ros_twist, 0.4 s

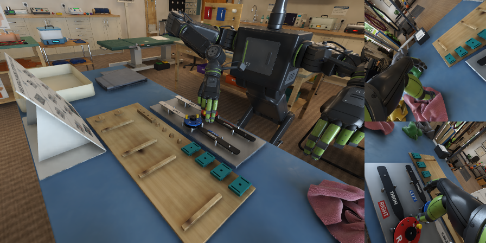R 446 44 84, 3 2 -100, 80 60 3, 72, tips 15 4 124, 24 90 125, 6 90 125, -10 40 66, -21 39 60. L 481 393 180, -1 0 -100, -100 0 1, 71, tips 15 -4 125, 24 -89 125, 6 -90 126, -10 -40 66, -21 -39 60. Base. Camera 940 423 440, -56 -62 -55, -76 65 4

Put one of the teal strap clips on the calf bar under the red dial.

right_twist: {linear: {x: 0.204, y: 0.070, z: -0.006}, angular: {x: 0.00, y: 0.04, z: -0.72}}
right_gripper: {position: 0.071}
right_thumb: {thumb_x: 0.000, thumb_y: 0.000, thumb_z: 0.000}
right_index: {index_x: 0.000, index_y: 0.000, index_z: 0.000}
right_middle: {middle_x: 0.000, middle_y: 0.000, middle_z: 0.000}
right_ring: {ring_x: 0.000, ring_y: 0.000, ring_z: 0.000}
right_little: {little_x: 0.000, little_y: 0.000, little_z: 0.000}
left_twist: {linear: {x: 0.000, y: 0.000, z: 0.000}, angular: {x: 0.00, y: 0.00, z: 0.00}}
left_gripper: {position: 0.071}
left_thumb: {thumb_x: 0.000, thumb_y: 0.000, thumb_z: 0.000}
left_index: {index_x: 0.000, index_y: 0.000, index_z: 0.000}
left_middle: {middle_x: 0.000, middle_y: 0.000, middle_z: 0.000}
left_ring: {ring_x: 0.000, ring_y: 0.000, ring_z: 0.000}
left_little: {little_x: 0.000, little_y: 0.000, little_z: 0.000}
cmd_vel: {linear: {x: 0.000, y: 0.000}, angular: {z: 0.000}}
